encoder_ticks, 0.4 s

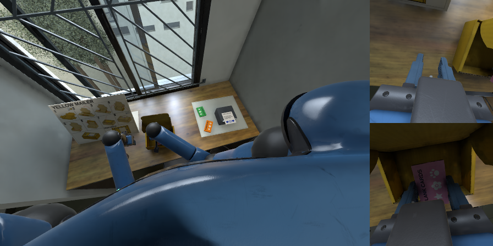R joints -43 5 100 -9 -97 48, 408 40 91, 21 -3 -98, -11 -99 0, 57. L joints 3 -9 118 2 -97 -10, 418 225 107, 21 -3 -98, -13 -99 0, 32. Torso joints 709. Base. Camera 89 -19 864, 42 -14 -89, -31 -95 0
1560,2104,3183,1941,946,2591,57,2082,1946,3385,2072,948,1935,32,709,0,0,2048

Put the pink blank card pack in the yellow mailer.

1559,2116,3168,1944,952,2601,48,2084,1946,3384,2073,949,1934,32,709,0,0,2048
